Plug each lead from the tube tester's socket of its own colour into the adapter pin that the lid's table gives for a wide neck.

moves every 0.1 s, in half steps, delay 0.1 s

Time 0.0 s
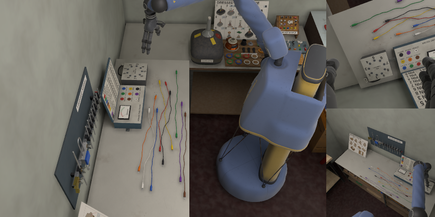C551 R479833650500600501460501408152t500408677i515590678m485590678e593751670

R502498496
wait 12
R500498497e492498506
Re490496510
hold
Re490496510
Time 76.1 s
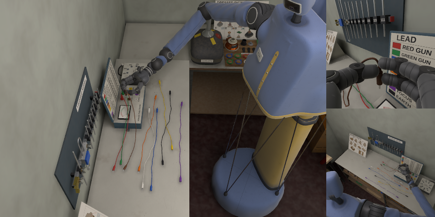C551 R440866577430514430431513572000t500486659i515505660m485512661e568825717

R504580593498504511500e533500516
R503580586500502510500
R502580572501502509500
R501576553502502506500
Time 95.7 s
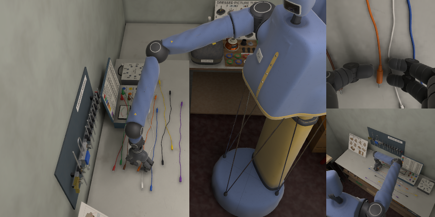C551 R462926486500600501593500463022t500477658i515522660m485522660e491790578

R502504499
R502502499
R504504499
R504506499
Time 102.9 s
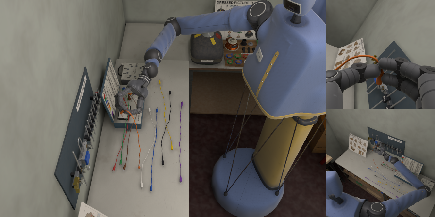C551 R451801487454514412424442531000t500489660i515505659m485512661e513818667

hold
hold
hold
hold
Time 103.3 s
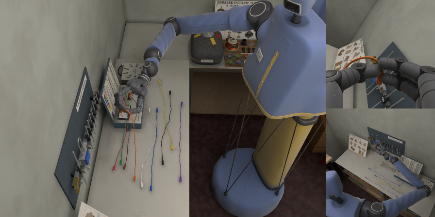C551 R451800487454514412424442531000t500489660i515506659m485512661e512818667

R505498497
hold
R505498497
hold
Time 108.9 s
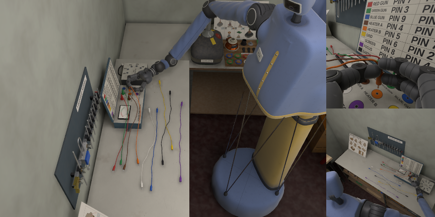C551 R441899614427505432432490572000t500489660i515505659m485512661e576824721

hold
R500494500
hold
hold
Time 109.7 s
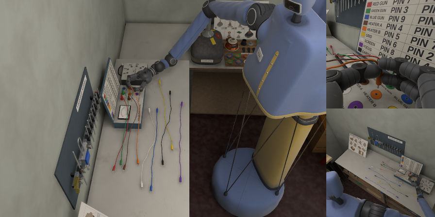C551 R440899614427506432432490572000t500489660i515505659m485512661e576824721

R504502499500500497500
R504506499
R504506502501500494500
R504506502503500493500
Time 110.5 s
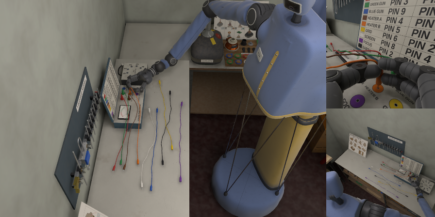C551 R441902614427510433432493573000t500489660i515505659m485512661e576824721

R500506497
R503506500
R502508499
R502510499
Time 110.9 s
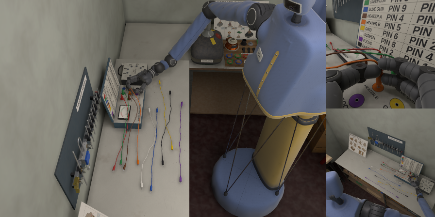C551 R440904614427510433432493573000t500489660i515505659m485511661e576825720

R503512498e493506493
R503512498e493506493
R502516499e497512492
R502518499e501516492
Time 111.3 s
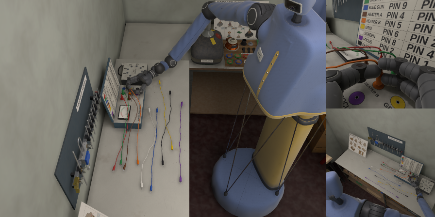C551 R440905614427509433432493573000t500489659i515505659m485512661e575826720

R502516499
R504518499
hold
hold
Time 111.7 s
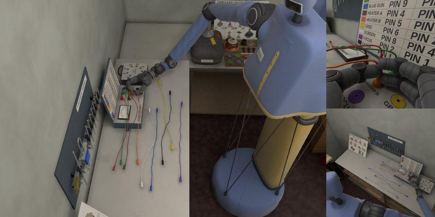C551 R440906614427509433432493573000t500489660i515505659m485511660e575827719

R502498499
hold
hold
hold
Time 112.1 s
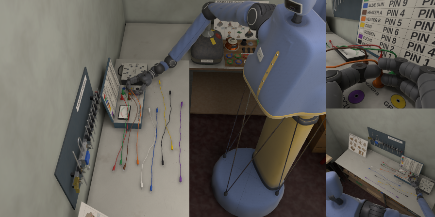C551 R440906614427510433432493573000t500489659i515505659m485511660e575827719

hold
hold
R504496499t500518486i500490492m500483490
Rt500507493i500500497m500493495
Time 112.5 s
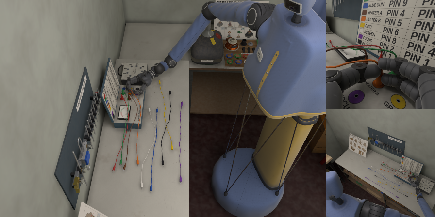C551 R440906614427510433432493573000t500489660i515505659m485511660e575826719

Rt500493500i500512501m500506499
R506494501t500488500i500516502m500510500
R518490512t500487500i500516502m500511501
R533482516501498502500t500492500i500509501
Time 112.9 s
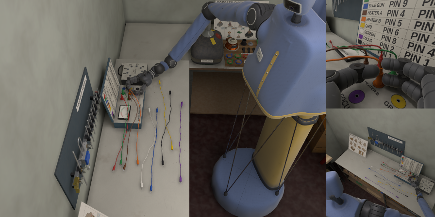C551 R440906614427510433432493573008t500484659i515513659m485515659e575826720

R553468499506494501500i500503500m500502500
R566454468512490504500t500500499
R561454427520482508500t500501500
R551464395524472510500e475472503
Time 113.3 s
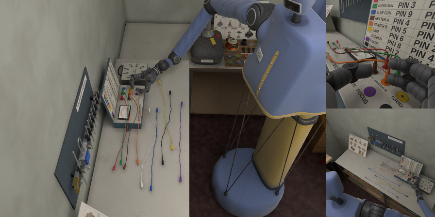C551 R450900614429512431430489570024t500476659i515522660m485522660e578818726

R538474380529466514500e460486489
R530480380532462517500e453494482
R526486381531456520500e447502474
R524488385529452524500e440506467
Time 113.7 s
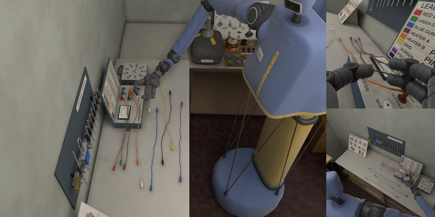C551 R459895590444521420418469549022t500477659i515522660m485522660e572814724

R521488387530450528500
R517492392531450530500
R515492396528448532500
R513494400526446533500
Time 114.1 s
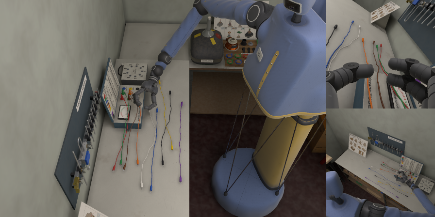C551 R464894566468531410417446511022t500477659i515522660m485522660e559816716

R512496403524446534500e404496431
R512494403525446536500
R512494406524446537500
R511496409522444538500
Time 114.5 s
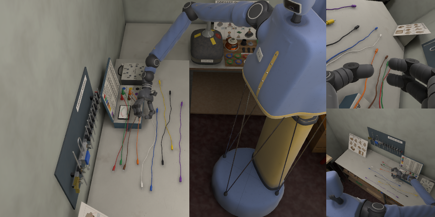C551 R467894546494542409437428471022t500477659i515522660m485522660e540816703

R511498411521444539500
R510496410521446539500e399464395
R512496410521446539500e402458390
R512498410521446539500e406452381
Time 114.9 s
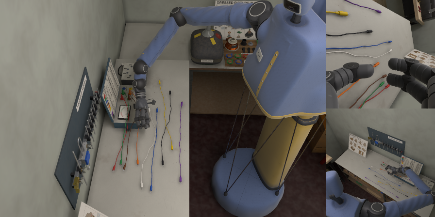C551 R469894527515556418477421442022t500477659i515522660m485522660e520812683

R512500410521446539500e410448373
R512498410519444541500e417444365
R512502410519444538500e425442357
R516502408519446538500e432436349
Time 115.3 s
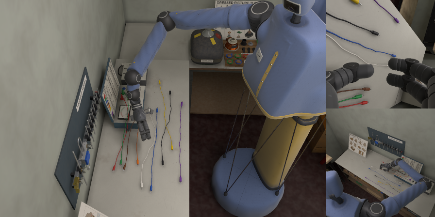C551 R472895509526572435526430433022t500477659i515522660m485522660e501802657

R516502405522446538500e443436340
R514502406522446538500e455442333
R514504406523448535500e471456332
R517506410522450534500e482458329
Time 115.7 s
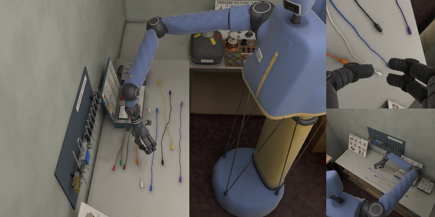C551 R474897490526587457568452444022t500477659i515522660m485522660e489789625

R516508412522454531500e494456333
R515510414521458529500e504454333
R517512414521460527500
R516514415520462525500
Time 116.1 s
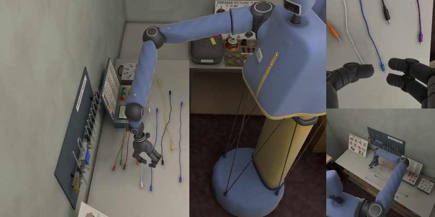C551 R476899472517596479592477467022t500477659i515522660m485522660e487779590

R515516418519466523500
R515520428518472519500
R512522437516476516500
R509522457511486512500
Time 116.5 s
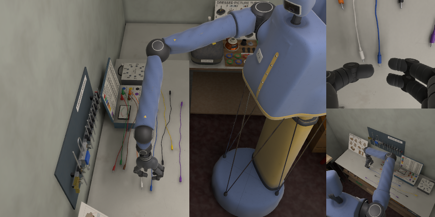C551 R478903456505600496599495490022t500477659i515522660m485522660e494774558

R506520474505494507500
R503512490
R503504498498500501500
hold
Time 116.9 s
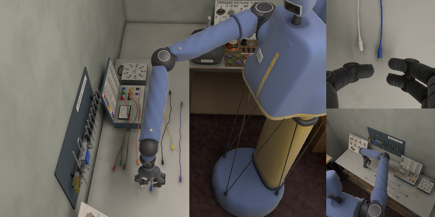C551 R479908449500600501600500498022t500477659i515522660m485522660e499775546

hold
hold
hold
R503498500
R504500502
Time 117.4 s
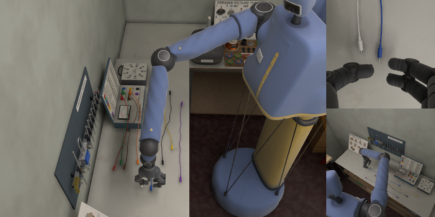C551 R479908449500600500600500497022t500477659i515522660m485522660e499776547

hold
hold
hold
R503508508500500503500
R502520516500500507500
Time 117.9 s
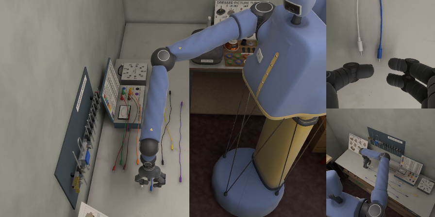C551 R479908450500600500600500497022t500477659i515522660m485522660e499776547

R502538523501502512500
R501550526502502516500e502524506
R503554522500502517500e503526500
R502546513500502517500
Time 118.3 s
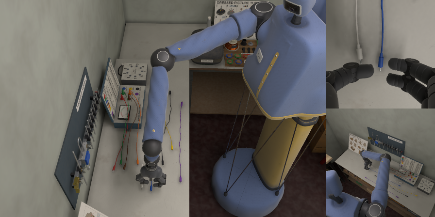C551 R479916454492600501600508497022t500477659i515522660m485522660e498779549

R503536508
R503524500
R503512500
hold
